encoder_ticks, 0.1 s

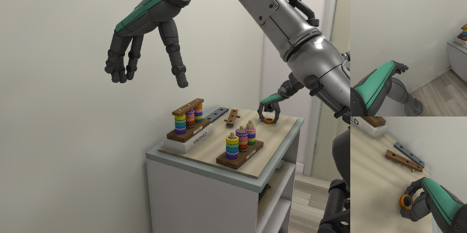R joints 62 90 -86 109 47 -33 51, 445 -432 28, 0 0 -100, 99 -12 0, 38, tips 15 16 124, 24 68 126, 7 69 126, -10 40 66, -22 39 60. L joints 13 87 34 108 89 -95 16, 405 436 422, 0 0 -100, -100 0 0, 96, tips 15 12 123, 21 -106 124, 4 -106 125, -13 -107 122, -28 -104 102. Torso joints 276. Base. Camera 105 811 532, 53 -77 -36, -83 -55 -5
2751,3072,1067,3289,2584,1674,2632,38,15,16,124,24,68,126,7,69,126,-10,40,66,-22,39,60,2194,3036,2435,3274,3059,967,2230,96,15,12,123,21,-106,124,4,-106,125,-13,-107,122,-28,-104,102,276,0,0,2048

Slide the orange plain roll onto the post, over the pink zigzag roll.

2760,3084,1081,3313,2599,1650,2625,23,15,20,124,24,64,125,7,67,125,-10,40,66,-21,39,60,2194,3035,2436,3274,3058,966,2230,96,15,12,123,21,-106,124,4,-106,125,-13,-107,122,-28,-104,102,276,0,0,2048
